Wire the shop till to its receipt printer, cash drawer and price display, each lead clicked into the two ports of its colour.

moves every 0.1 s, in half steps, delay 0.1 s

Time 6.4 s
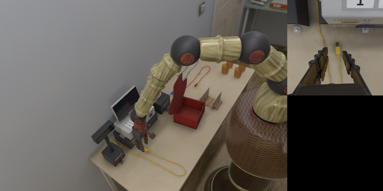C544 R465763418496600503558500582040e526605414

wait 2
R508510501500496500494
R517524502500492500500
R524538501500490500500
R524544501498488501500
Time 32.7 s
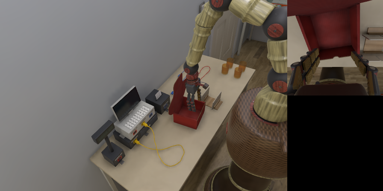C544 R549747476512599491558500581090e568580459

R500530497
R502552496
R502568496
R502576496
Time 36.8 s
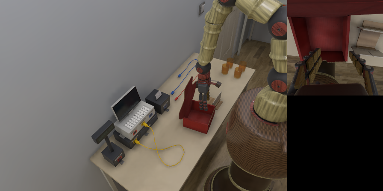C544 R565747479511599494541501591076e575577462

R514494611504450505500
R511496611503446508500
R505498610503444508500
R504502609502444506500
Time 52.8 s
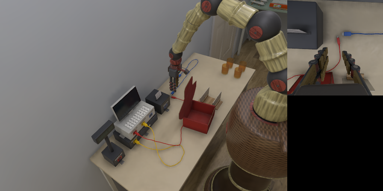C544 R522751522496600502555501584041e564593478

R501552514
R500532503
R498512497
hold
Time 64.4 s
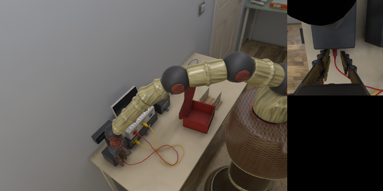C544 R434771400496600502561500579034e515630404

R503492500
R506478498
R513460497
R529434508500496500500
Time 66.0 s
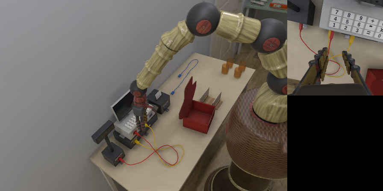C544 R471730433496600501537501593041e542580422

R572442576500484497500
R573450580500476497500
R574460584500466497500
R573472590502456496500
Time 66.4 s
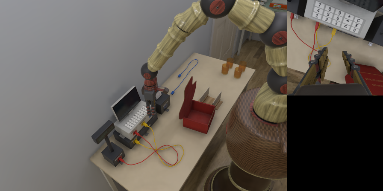C544 R485719448496600500524501597041e555569429

R570482595502448496500
R565494599502444496500
R561508600500444497500
R554524600502452499500
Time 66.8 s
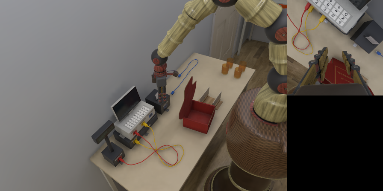C544 R499715467497600499489500599041e563566438

R545538599502462499500
R536552597503468498500
R527562593503472498500
R523566591503472500500
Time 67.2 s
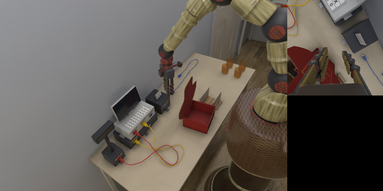C544 R508722487499600498460501592041e564571451

R523564591503472500500
R523564591503472500500
R523564591503472500500
R523566591503472500500
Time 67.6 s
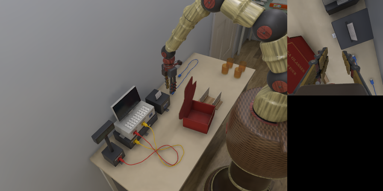C544 R512736506499600498443501582041e562583465

R523566591504472499500
R522564589504472499500
R521564588503472500500
R520560581503474500500
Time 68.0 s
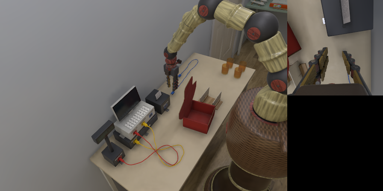C544 R517750525500600499427501569041e561597478

R517554570503478500500
R511540550
R507526528503496500500
R502510509
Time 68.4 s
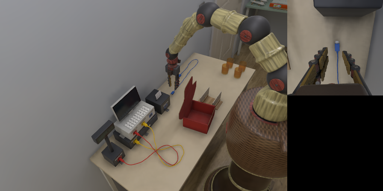C544 R520762540500600499418501557041e562611488

hold
hold
hold
hold
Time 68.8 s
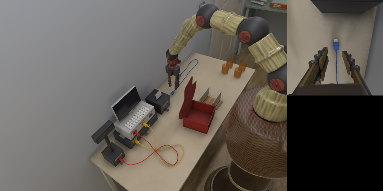C544 R520764541500600500418500557041e562612489

hold
R500498497
R501496494
R501496494
hold
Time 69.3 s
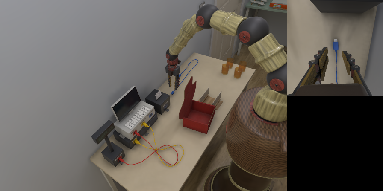C544 R520764541500600500418500557041e562612489

hold
R500508500500500500491
R498522501
R500536500
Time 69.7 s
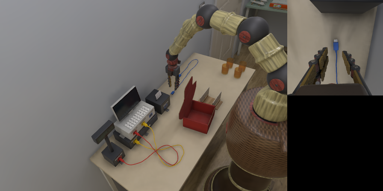C544 R520765542500600500418500557041e562613489

R498540501
R500536500
R502530499
R502522499
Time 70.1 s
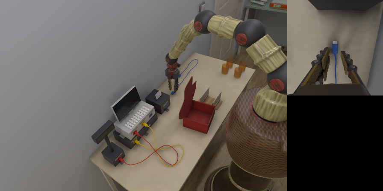C544 R520773542500600499418501557032e560620491

R503518498
hold
R500500497
hold
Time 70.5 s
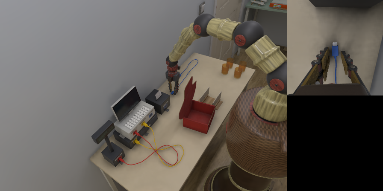C544 R520778542500600500418501557032e560624492

R500496497500500500469
hold
hold
hold
hold
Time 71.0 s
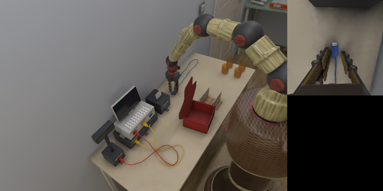C544 R520778542500600500418500557031e560624492

hold
hold
hold
hold
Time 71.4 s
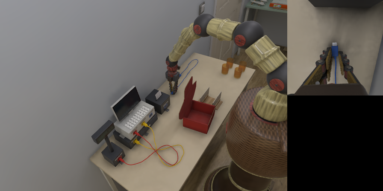C544 R520778542500600500418500557018e560624492

hold
hold
hold
hold
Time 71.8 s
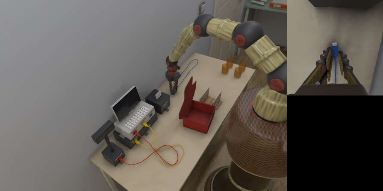C544 R520778542500600500418500557017e560624492

hold
R502480496
R506462488501502502500
R513452459501510502500
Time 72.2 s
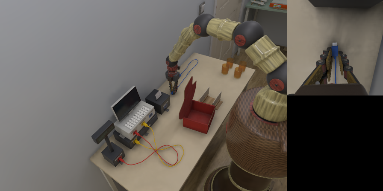C544 R520777542500600500418500557017e560623492

R525456425500518500500
R532466401499524498500
R528478394499528498500
R514490392497534500500
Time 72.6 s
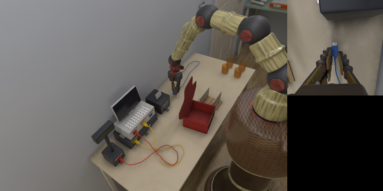C544 R524768529499600501425499566017e561610485

R494492398497540500500
R474496409497548500500
R459498415499554498500
R450500420500558500500
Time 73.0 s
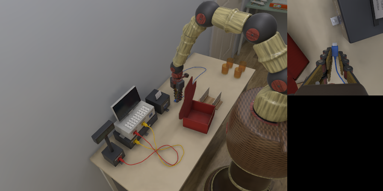C544 R523767509500600500446500584017e557603475

R447500427498558501500
R462500446498558501500
R479500470498558501500
R493500488500560503500
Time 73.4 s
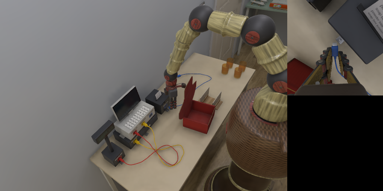C544 R513768494501600500485500599017e550603467

R499500496500560503500
R500498497500560500500
R499498496500558500500
R499498496500554500500
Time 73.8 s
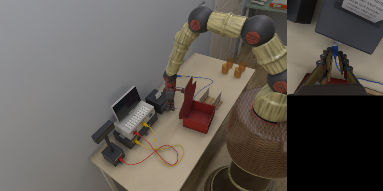C544 R512769493500600500528500596017e549604466

R499500496500546500500
R500498497500534500500
R502498496500522500500
R503496498
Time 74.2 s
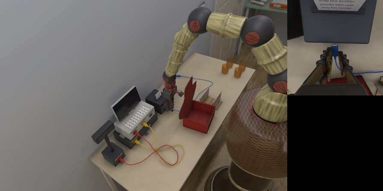C544 R512769492500600500558500582017e549604465

hold
hold
R494496505
R489496511500500503500
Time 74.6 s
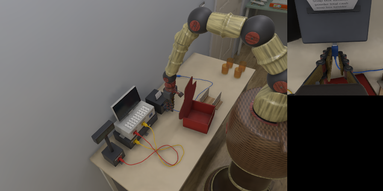C544 R512769492500600500561500579017e549604465

R487496513
R492496509
R491494507502500503500
R489494509
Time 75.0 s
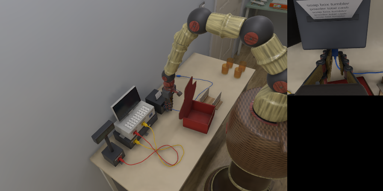C544 R510769494499600499561501579017e548605466

R484492512
R481492515504500505500
R478492517
R476490519505500506500
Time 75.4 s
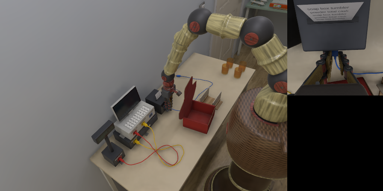C544 R509769495499600499561501579017e548606467

R475490520
R473490521
R473490521506500508500
R481490515
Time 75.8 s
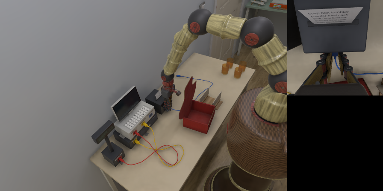C544 R508769495499600499561501579017e548607467

R487492510505502506500
R494492505502502503500
R500494500501502502500
R503496498500500500500
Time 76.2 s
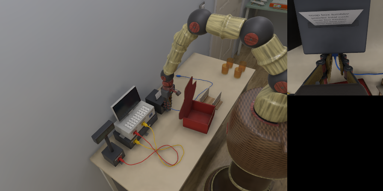C544 R508769495499600499561501579016e548607467

R505496496
hold
hold
hold
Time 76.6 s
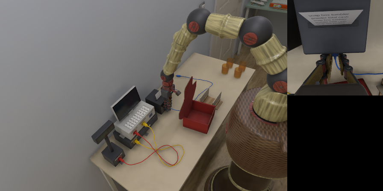C544 R508769495499600499561501579016e548606467

R505496496500500500524
hold
hold
hold
hold
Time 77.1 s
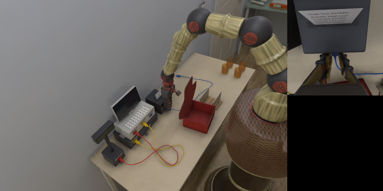C544 R508769495499600499561501579021e548606467

hold
hold
hold
R502494499
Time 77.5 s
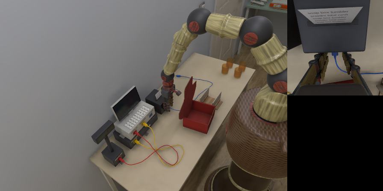C544 R508769495499600499561501579041e548606467

R505480493
R509462493
R515432496500496500500
R518408504501488502500
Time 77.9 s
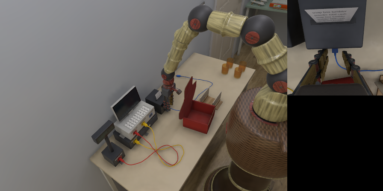C544 R509764495499600499561501579041e549603466

R518394519501478502500
R517396535503472500500
R516400549503468500500
R517410558501466502500
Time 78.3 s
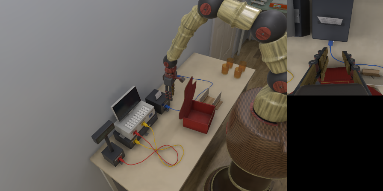C544 R513744500498600501548500588041e558587463

R521440575502468503500
R529476592501474502500
R534510598500484500500
R531528600
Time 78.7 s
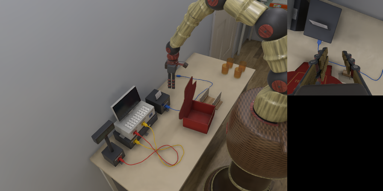C544 R517734516495600501528501596041e566582467

R531538598
R533536596503500500500
R531534595
R531536595
